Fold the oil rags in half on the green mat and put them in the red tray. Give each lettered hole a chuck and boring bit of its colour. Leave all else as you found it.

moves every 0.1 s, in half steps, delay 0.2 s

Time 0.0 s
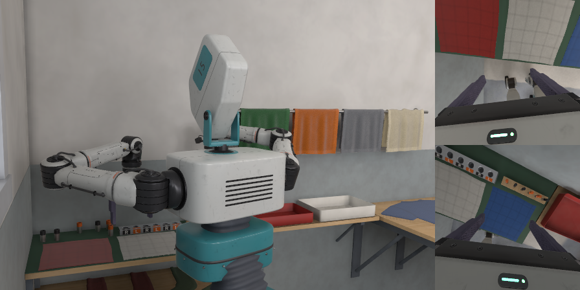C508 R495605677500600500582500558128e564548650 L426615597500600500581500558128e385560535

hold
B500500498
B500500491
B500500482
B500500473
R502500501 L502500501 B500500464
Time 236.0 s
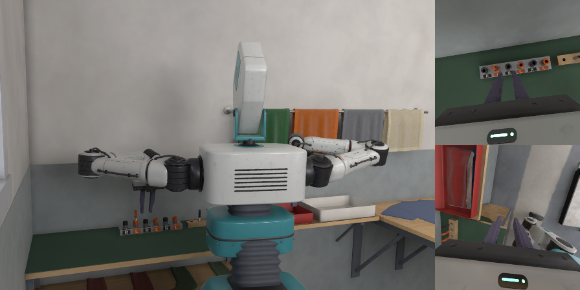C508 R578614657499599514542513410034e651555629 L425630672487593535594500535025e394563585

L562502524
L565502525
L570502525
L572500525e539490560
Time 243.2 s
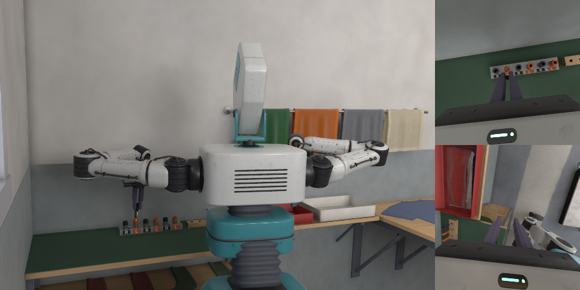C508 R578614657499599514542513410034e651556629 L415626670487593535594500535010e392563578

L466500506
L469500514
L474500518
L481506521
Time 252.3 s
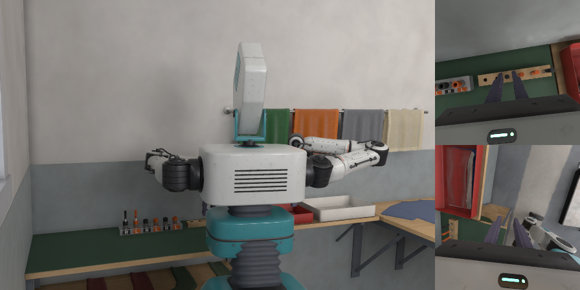C508 R578614657499599514542513410034e651556629 L491641706487593535594500534025e442569635

hold
hold
hold
hold
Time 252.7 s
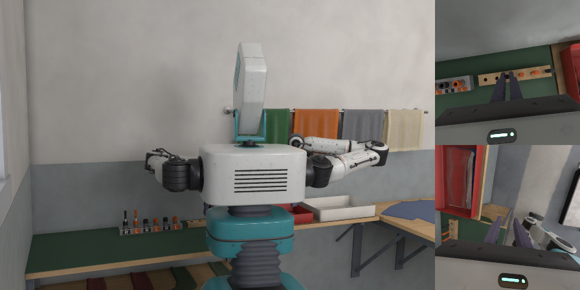C508 R578614657499599514542513410034e651556629 L491641706487593535594500535010e442569635

L500488500
L500476500
L499470502
L500470500
L500468494
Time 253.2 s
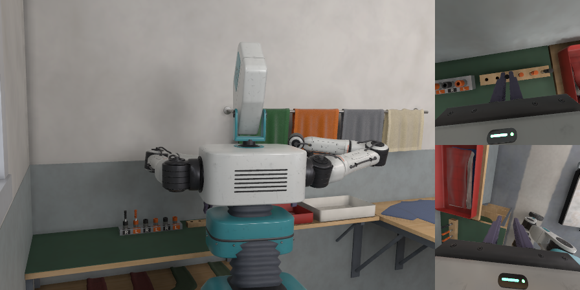C508 R578614657499599514542513410034e651556629 L491638706487593535594500535010e442567635

L501470485500502500500
L500472477
L497474469
L489480468
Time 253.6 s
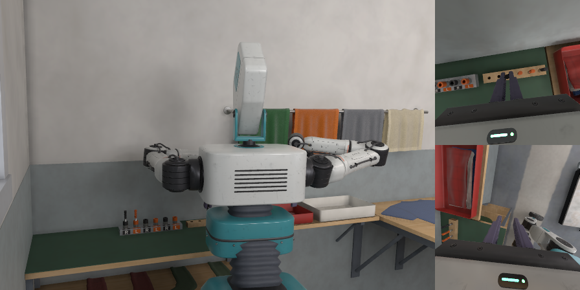C508 R578614657499599514542513410034e651556629 L491631704487593536594500534010e440564635

L478484472
L466488476
L457490477
L455494478
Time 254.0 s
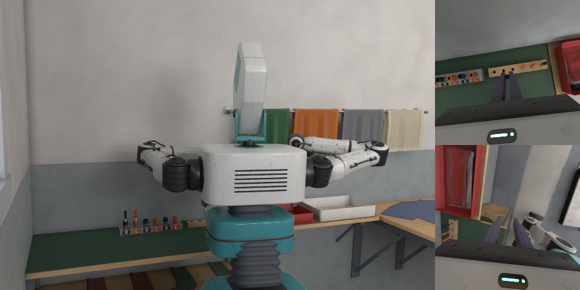C508 R578614657499599514542513410034e651556629 L488627697487593536594500534010e435561632

L453498482
L451500483
L449500482
L449500482
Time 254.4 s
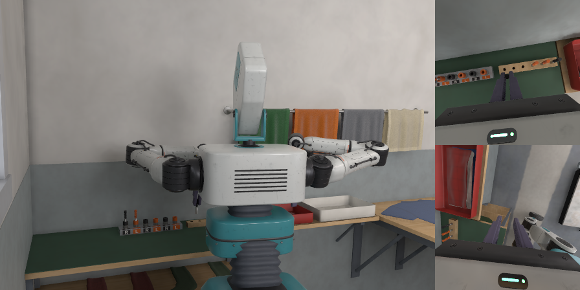C508 R578614657499599514542513410034e651556629 L477626693487593536594500534010e425560627

L449500482
L447498482
L447498482
L447500482
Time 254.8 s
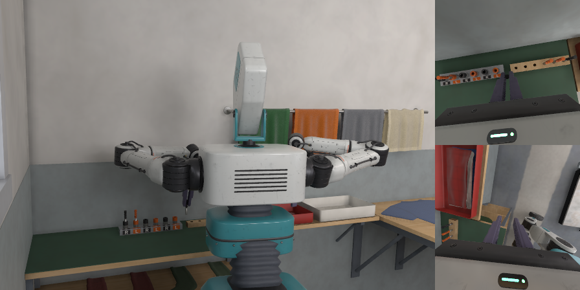C508 R578614657499599514542513410034e651556629 L466626689487593536594500534010e416561620

L449500482
L449500482
L449500482
L451500483
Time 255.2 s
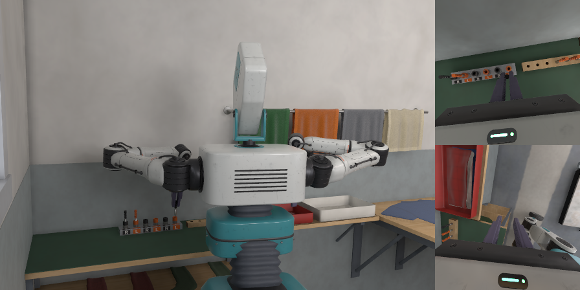C508 R578614657499599514542513410034e651556629 L454626684487593536594500534010e408561611

L453500484
L454500485
L456500485
L458500486
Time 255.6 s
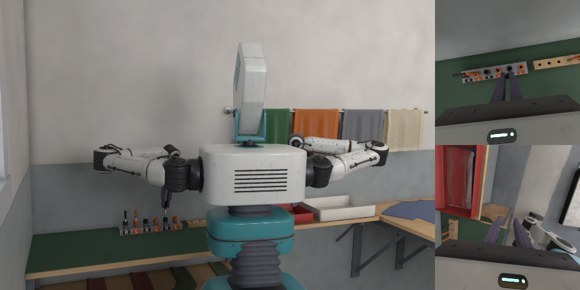C508 R578614657499599514542513410034e651556629 L443626681487593535594500534010e402562602

L460500487
L464500488
L465500491
L465500497
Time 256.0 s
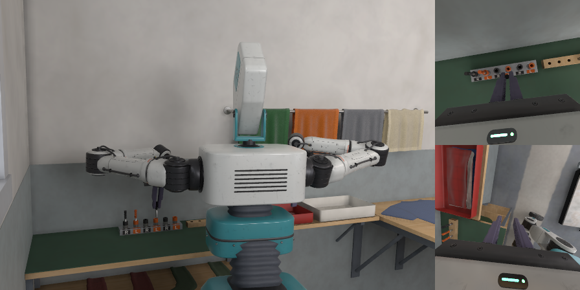C508 R578614657499599514542513410034e651556629 L435626677487593535594500534010e398563595

L464500505
L468500511
L475502516
L482506519e502494505
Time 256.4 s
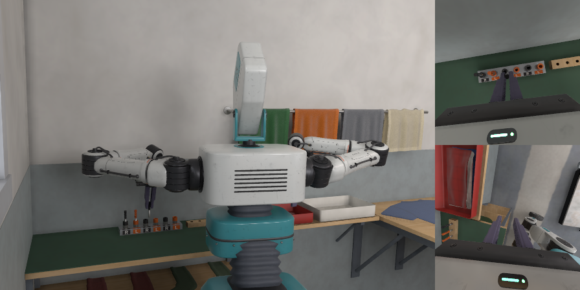C508 R578614657499599514542513410034e651556629 L427626677487593535594500534010e396563590

L488510519
L493508512
hold
hold
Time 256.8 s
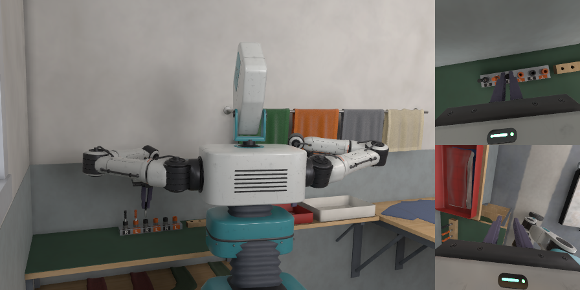C508 R578614657499599514542513410034e651556629 L423627681487593535594500534010e396563591

hold
L503502499
L503504499
L503508499
L503508499
